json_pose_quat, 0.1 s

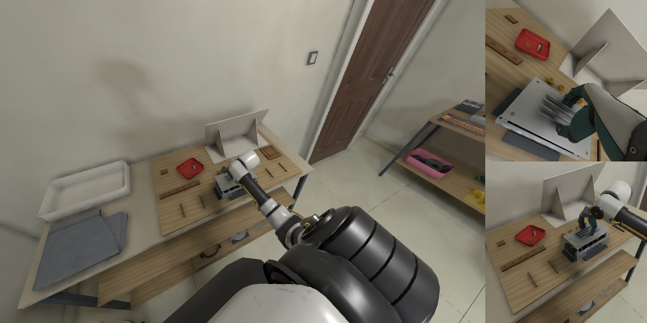R 501 -371 104, 0 0 -100, 98 -22 0, 39, tips 14 20 124, 24 74 125, 7 74 125, -10 43 56, -22 41 51. Base. Head -39 45. Camera 54 -55 760, 55 -44 -71, -63 -78 0
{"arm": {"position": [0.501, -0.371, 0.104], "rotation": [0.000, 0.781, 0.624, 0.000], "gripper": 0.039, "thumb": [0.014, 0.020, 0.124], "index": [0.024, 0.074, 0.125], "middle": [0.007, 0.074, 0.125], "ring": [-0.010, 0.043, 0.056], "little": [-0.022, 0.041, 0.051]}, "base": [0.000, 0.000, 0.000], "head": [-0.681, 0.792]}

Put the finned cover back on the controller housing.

{"arm": {"position": [0.498, -0.365, 0.098], "rotation": [-0.001, 0.784, 0.621, 0.000], "gripper": 0.024, "thumb": [0.018, 0.051, 0.114], "index": [0.022, 0.057, 0.121], "middle": [0.006, 0.059, 0.120], "ring": [-0.011, 0.042, 0.056], "little": [-0.021, 0.041, 0.052]}}
